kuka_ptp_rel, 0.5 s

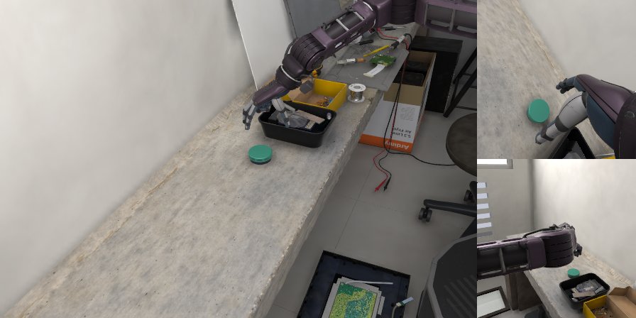R joints 104 64 -119 82 70 -47 50, 574 -414 710, 1 0 -100, 94 -34 1, 81, tips 13 -10 103, 20 89 104, 5 90 105, -9 34 55, -17 33 50. Torso joints 415. Camera 843 415 1253, -18 -79 -59, -96 28 -9

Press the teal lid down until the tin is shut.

PTP_REL {A1 4.16, A2 3.15, A3 -0.08, A4 7.42, A5 -2.09, A6 -4.88, A7 2.89}
